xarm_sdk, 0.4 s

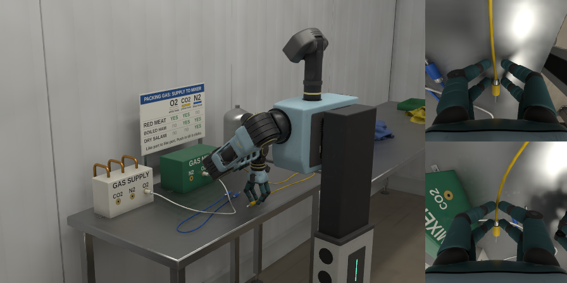R 540 -124 105, 29 7 -95, -96 4 -29, 2, tips 18 -7 129, 19 11 129, -19 12 131, -19 -11 130. L 361 -71 14, 0 0 -100, -98 -18 0, 15, tips 18 15 131, 19 -16 131, -19 -17 131, -19 16 131. Base. Camera -1052 1505 829, 71 -66 -26, -68 -73 -1
right.set_servo_cartesian([539.7, -123.5, 104.6, -163.4, 4.7, -91.1])
right.set_gripper_position(14)
right.move_thumb(18.3, -7.0, 129.3)
right.move_index(18.6, 11.0, 129.2)
right.move_middle(-18.6, 12.0, 130.6)
right.move_ring(-18.6, -10.8, 130.1)
left.set_servo_cartesian([361.4, -70.7, 14.5, -180.0, -0.2, -79.9])
left.set_gripper_position(113)
left.move_thumb(18.5, 15.2, 130.8)
left.move_index(18.6, -15.9, 130.8)
left.move_middle(-18.6, -16.7, 130.7)
left.move_ring(-18.6, 16.3, 130.6)
base.move(0.0, 0.0, 0.0)

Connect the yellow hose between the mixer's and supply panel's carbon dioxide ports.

right.set_servo_cartesian([540.4, -123.8, 104.6, -163.3, 4.7, -91.0])
right.set_gripper_position(0)
right.move_thumb(18.3, 1.5, 125.1)
right.move_index(18.6, -2.3, 123.0)
right.move_middle(-18.6, -5.4, 122.4)
right.move_ring(-18.6, 5.7, 122.0)
left.set_servo_cartesian([360.9, -69.9, 8.1, -180.1, 0.0, -79.9])
left.set_gripper_position(25)
left.move_thumb(18.5, 8.9, 130.7)
left.move_index(18.6, -10.9, 130.8)
left.move_middle(-18.6, -11.9, 130.7)
left.move_ring(-18.6, 17.3, 130.6)
base.move(-0.1, -0.1, 0.0)
